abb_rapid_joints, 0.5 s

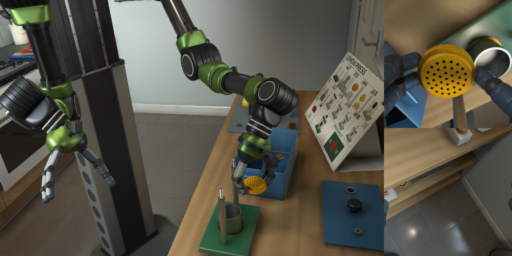R joints 34 -11 135 41 -105 53, 456 -356 253, 67 -24 -71, 1 -95 32, 126, tips 0 -75 146, 12 74 147, -12 74 147. L joints -14 35 60 40 -92 96, 643 11 134, -1 0 -100, -18 -98 0, 53, tips 0 35 145, 12 -35 146, -12 -35 146. Torso joints 747. Base. Camera 1102 -579 707, -67 58 -47, 69 72 -9
T_ROB_R: MoveAbsJ [33.6,-11.2,135.3,41.3,-105.3,52.7], vmax, fine, tool0;
T_ROB_R: g_MoveTo 126.1;
T_ROB_R: Set_thumb [0.0,-74.9,145.6];
T_ROB_R: Set_index [11.5,73.7,146.7];
T_ROB_R: Set_middle [-11.5,73.7,146.7];
T_ROB_L: MoveAbsJ [-13.7,35.5,59.7,39.9,-92.5,96.1], vmax, fine, tool0;
T_ROB_L: g_MoveTo 52.6;
T_ROB_L: Set_thumb [0.0,34.8,145.1];
T_ROB_L: Set_index [11.5,-35.0,146.3];
T_ROB_L: Set_middle [-11.5,-34.8,146.3];
Set_torso [747.0];
Set_base [0.0,0.0,0.0];

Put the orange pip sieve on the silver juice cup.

T_ROB_R: Set_index [11.5,73.6,146.8];
T_ROB_R: Set_middle [-11.5,73.6,146.8];
T_ROB_L: MoveAbsJ [-21.1,38.9,50.0,39.4,-92.6,85.6], vmax, fine, tool0;
T_ROB_L: g_MoveTo 37.8;
T_ROB_L: Set_thumb [0.0,24.5,143.2];
T_ROB_L: Set_index [11.5,-25.4,144.6];
T_ROB_L: Set_middle [-11.5,-25.2,144.6];
Set_base [-0.1,0.0,0.0];
